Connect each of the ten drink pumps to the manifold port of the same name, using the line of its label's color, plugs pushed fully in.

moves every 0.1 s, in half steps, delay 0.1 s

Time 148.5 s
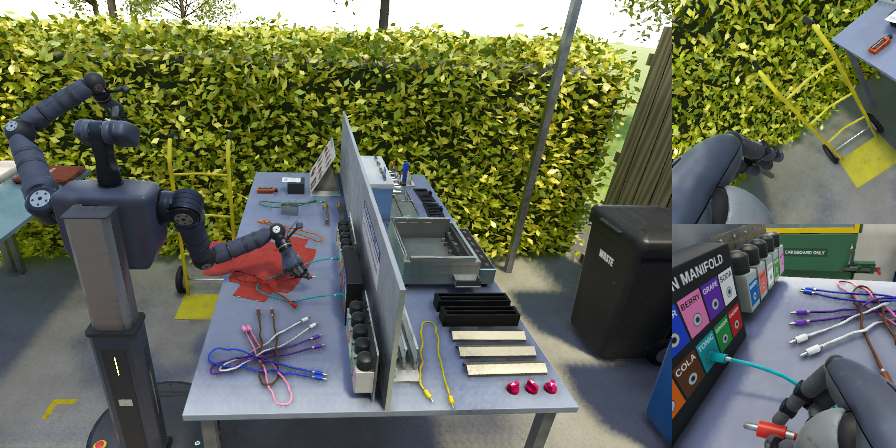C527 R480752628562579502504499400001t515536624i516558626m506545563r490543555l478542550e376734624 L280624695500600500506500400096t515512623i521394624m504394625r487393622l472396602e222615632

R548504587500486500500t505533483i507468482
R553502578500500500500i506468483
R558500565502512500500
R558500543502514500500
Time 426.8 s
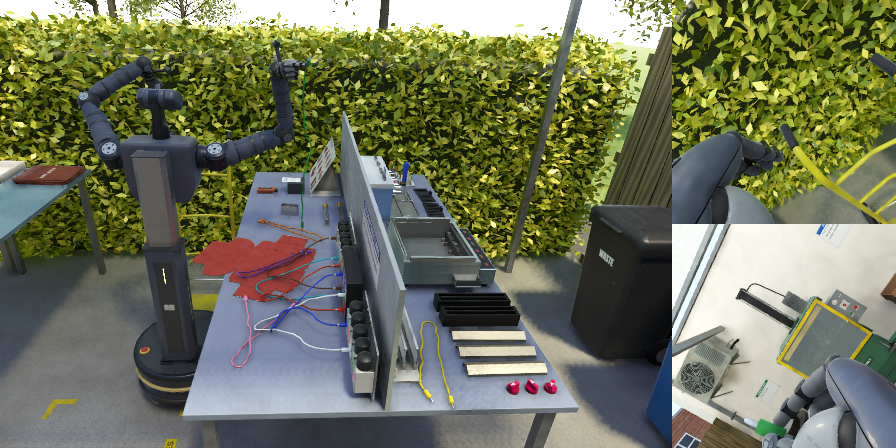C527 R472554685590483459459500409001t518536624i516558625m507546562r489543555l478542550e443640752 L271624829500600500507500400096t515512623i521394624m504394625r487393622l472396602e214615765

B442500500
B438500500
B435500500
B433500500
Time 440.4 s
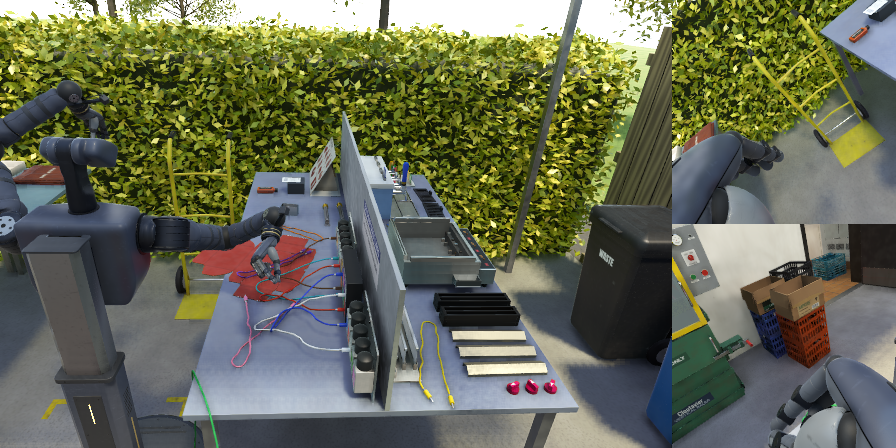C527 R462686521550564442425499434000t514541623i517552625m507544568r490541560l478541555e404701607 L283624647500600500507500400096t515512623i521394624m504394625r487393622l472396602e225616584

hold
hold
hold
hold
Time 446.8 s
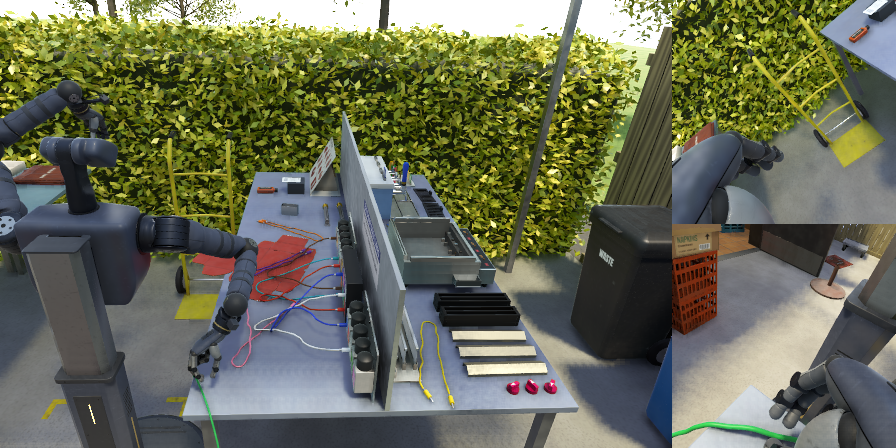C527 R414753488512594467406500466018t515531623i523564625m506564625r490540565l478539559e421709593 L283624647500600500507500400096t515512623i521394624m504394625r487393622l472396602e225615584

R488508498504494501500e450540483
R500502500
hold
hold
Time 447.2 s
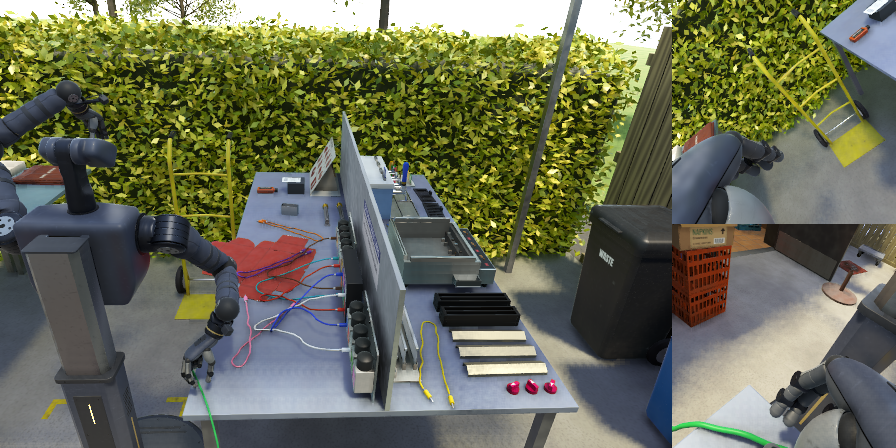C527 R410756487513595471408500460021t515528624i523565625m506565625r490540566l478539559e406722589 L282624647500600500507500400096t515512623i521394624m504394625r487393622l472396602e225616584

hold
hold
hold
hold
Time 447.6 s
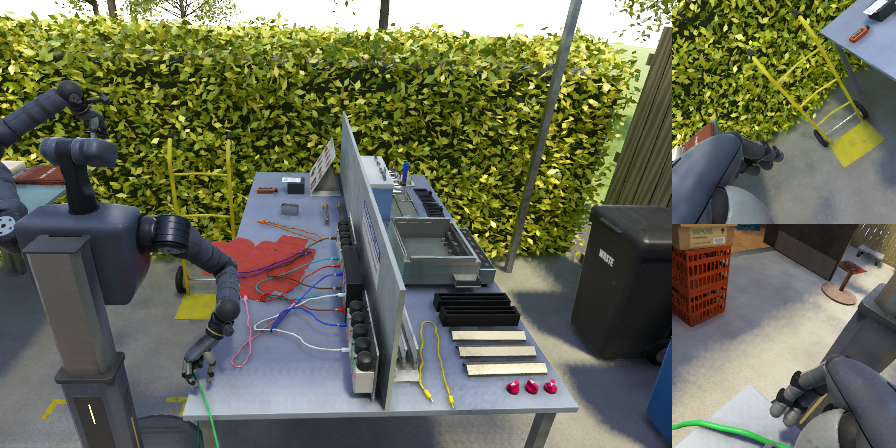C527 R410756487513595471408500460021t515529624i523565625m506565625r490540566l478539559e406722589 L283624647500600500507500400096t515512623i521394624m504394625r487393622l472396602e225616584

hold
hold
hold
hold
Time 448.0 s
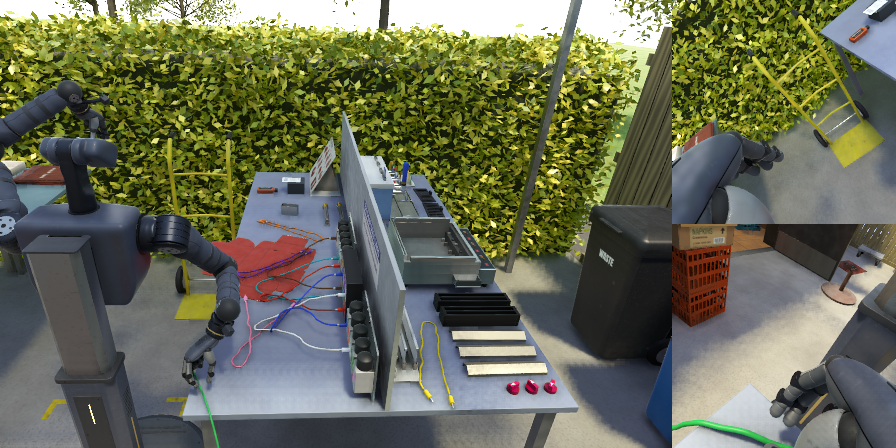C527 R411756487513595471408500460021t515529624i523565625m506565625r490540566l478539559e406722589 L283624647500600500507500400096t515512623i521394624m504394625r487393622l472396602e225616584

hold
R498516500504496501500e470520487
R494534499506494503500e441538476
R492538497506494503500e441534476
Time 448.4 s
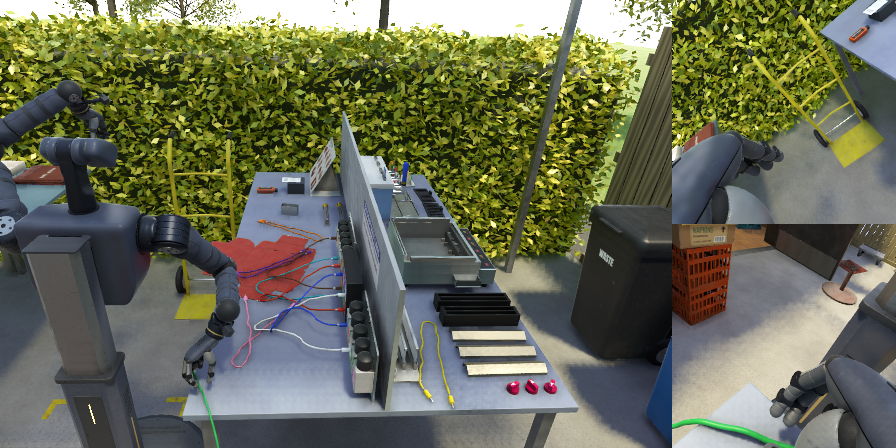C527 R410758487513595473409500459021t515529624i523565625m506565625r490540566l478539559e403724588 L283624647500600500507500400096t515512623i521394624m504394625r487393622l472396602e225616584

R496532499e457522480
R498528500e466514486
R500526500e475510490
R502516500e487506494
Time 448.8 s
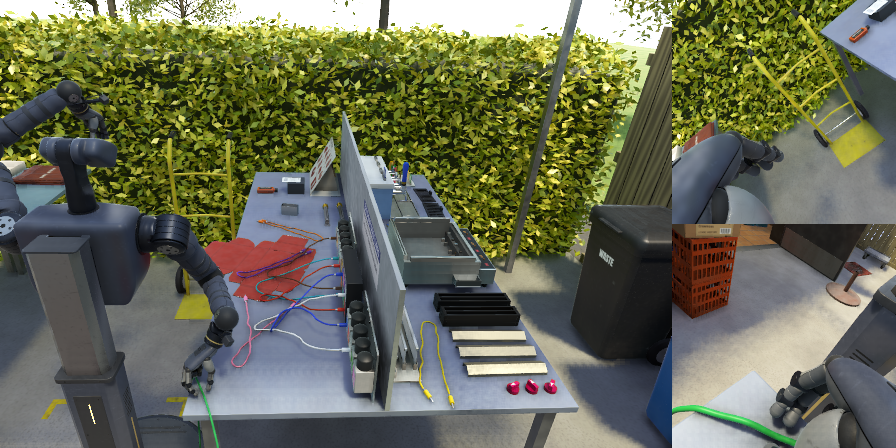C527 R409765487512596475410500457021t515529624i523565625m506565625r490540566l478539559e393730583 L283624647500600500507500400096t515512623i521394624m504394625r487393622l472396602e225616584

hold
Rm500501501
hold
hold
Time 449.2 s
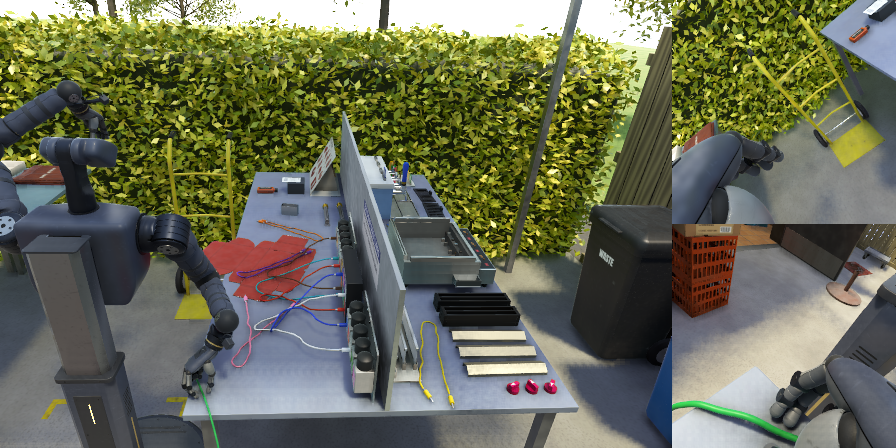C527 R409767487512596475410500457021t515528624i523565625m506565625r490540566l478539559e391731583 L283624647500600500507500400096t515512623i521394624m504394625r487393622l472396602e225616584

hold
R500502500
hold
Rm500502501
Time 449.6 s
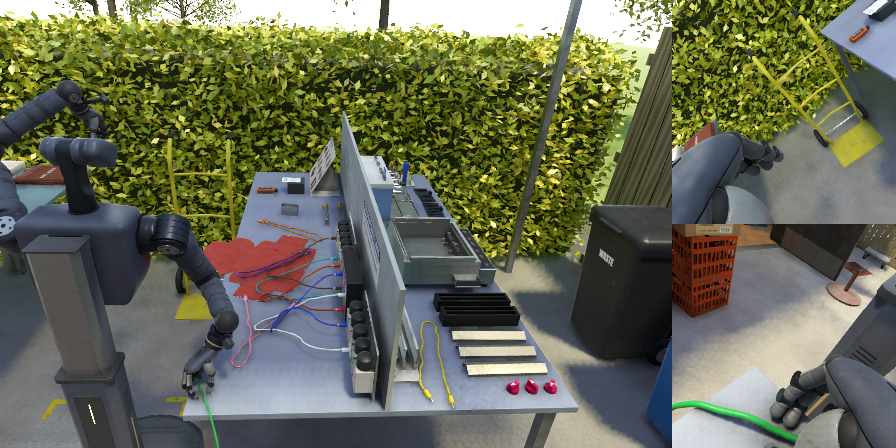C527 R409767487512596475410500457021t515528624i523565625m506565625r490540566l478539559e391731583 L283624647500600500507500400096t515512623i521394624m504394625r487393622l472396602e225616584

hold
Rt500505500i500496500m500497501
Rm500496501
Rt500505500i500495500
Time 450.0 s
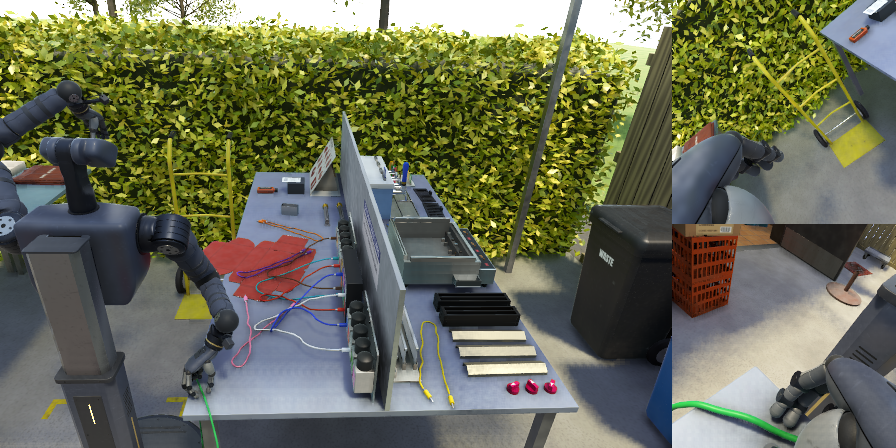C527 R409767487512596475410500457020t515529624i523565625m506564625r490540566l478539559e391731583 L283624647500600500507500400096t515512623i521394624m504394625r487393622l472396602e225616584

Rt500505500i500495500m500495500
Rt500504500i500495500m500495500
Rt500505500i500495500m500495500
Rt500505500i500495500m500495500
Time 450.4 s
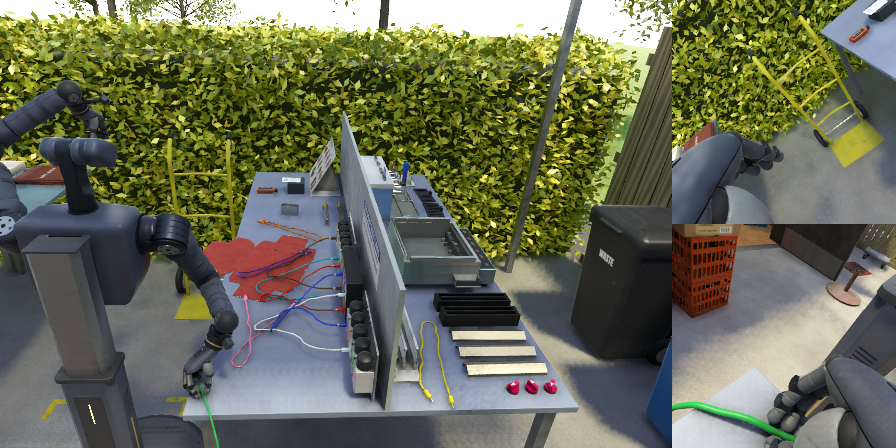C527 R409767487512596475410500457008t515536625i524558625m506559625r490540566l478539559e391731583 L283624647500600500507500400096t515512623i521394624m504394625r487393622l472396602e225616584

R502502500t500505500i500495500m500495500
Rt500506500i500494500m500495500
Rt500505499i500493499m500494499
Rt500503499i500492498m500494499
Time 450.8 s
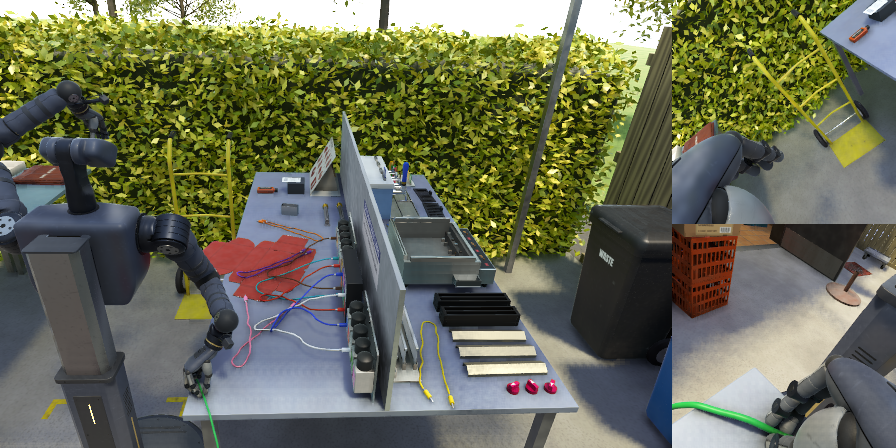C527 R409767487512596475410500457003t515537625i524555626m507556626r490540566l478539559e391731583 L282624647500600500507500400096t515512623i521394624m504394625r487393622l472396602e225616584

Ri499496499m499493499
Rm499493499
Rt500510497i498496498m499496498
Rt501518494i498492497m499494496r500500499l501500499
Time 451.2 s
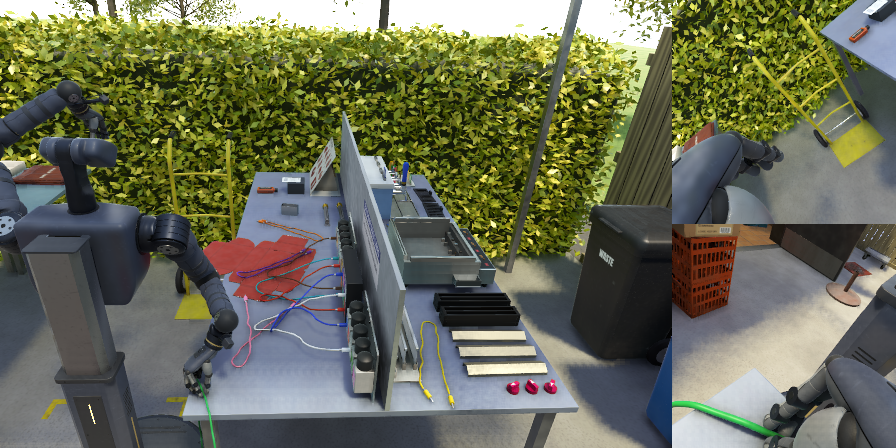C527 R409767487512596475410500457003t515534626i525552626m507552627r490540566l478539559e391731582 L282624647500600500507500400096t515512623i521394624m504394625r487393622l472396602e225616584

Rt502525491i497488495m499491494r500500497l501500497
Rt502527490i496487495m499489494
Rt502527490m499488494r500500497
Rr500500497l501501497
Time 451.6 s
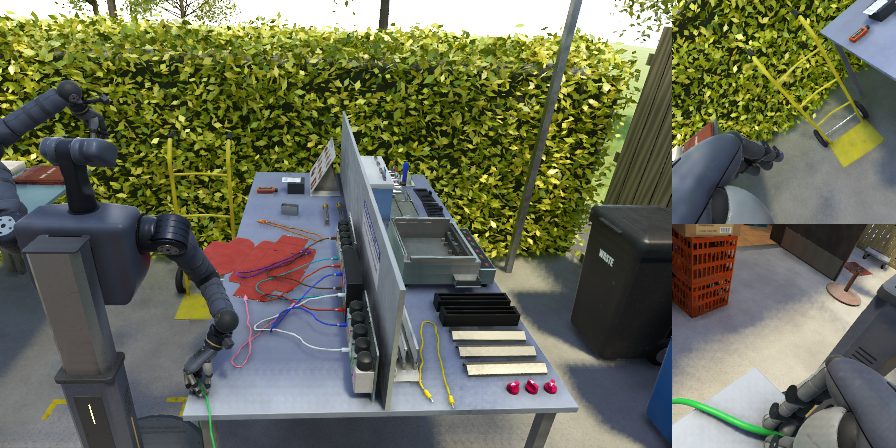C527 R409767487512596475410500457001t515536626i526551626m507553626r490540563l479539557e391731582 L283624647500600500507500400096t515512623i521394624m504394625r487393622l472396602e225616584

hold
Rr500500497
Rr500500497l500500498
Rl500500498
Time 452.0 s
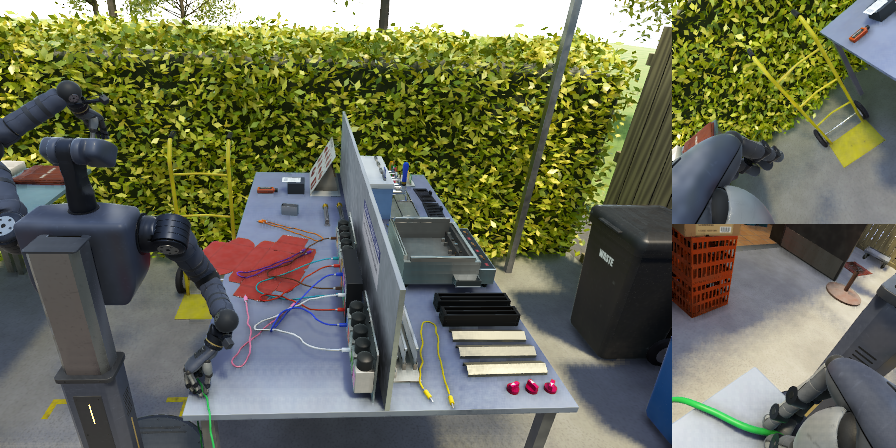C527 R409767487512596475410500457001t515536626i525551626m507553626r491540560l479540554e391731583 L283624647500600500507500400096t515512623i521394624m504394625r487393622l472396602e225616584

Rr500501498
R506498501l500501499
R511484506500502500500r499501499l500501499
R519470509498504500500t502524492i496489496m498489495r499501499
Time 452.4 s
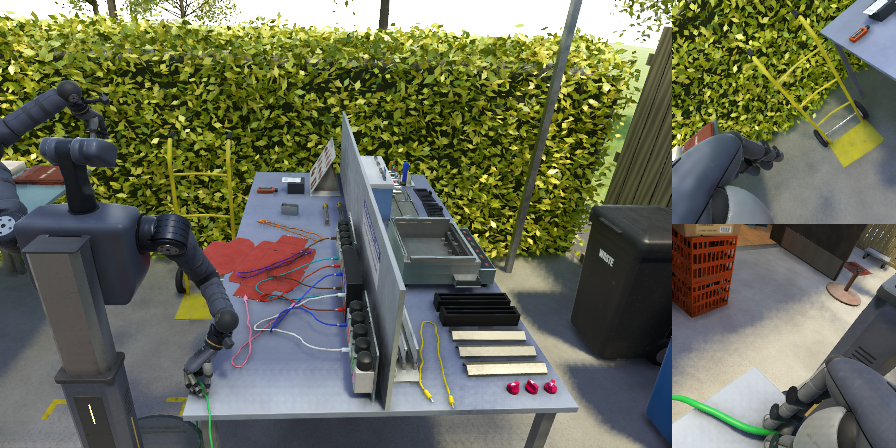C527 R410767487512596475410500456001t516536626i525551626m508553626r491541558l479540552e391730583 L283624647500600500507500400096t515512623i521394624m504394625r487393622l472396602e225616584

R526462515498506500500t501518494i497492497m498492496r499501499l500501499
R531458518498508500500t500515496m498493497
R535458520500510500500t500516495r500501499l500501499
R537458521500510500500t501518494m499492496r500502499
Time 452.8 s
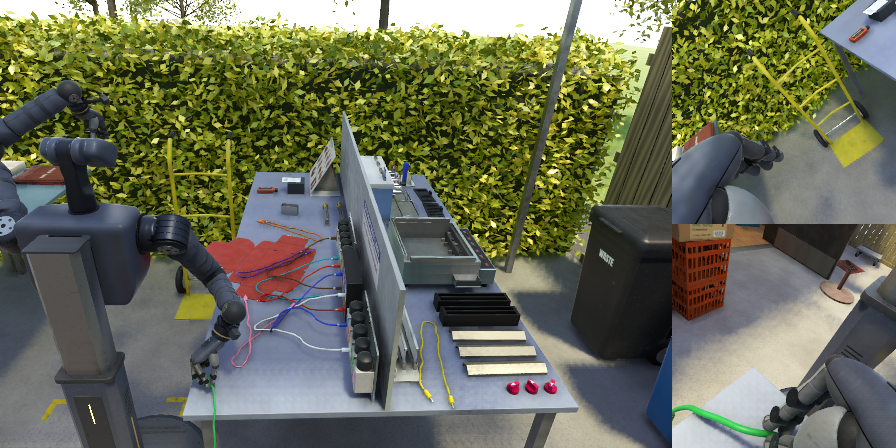C527 R415759490511596474408500461001t515536626i525550626m506554627r490541557l478542551e397728584 L283624647500600500507500400096t515512623i521394624m504394625r487393622l472396602e225616584

R539458521500508500500t501520493i497492497m500491495
R539456521498506500500t501522493i497491497m500490495
R541454521496504499500t502524491i496491496m499489494e524486504
R543454522494502497500t502526491i496489496m498488494e520488503
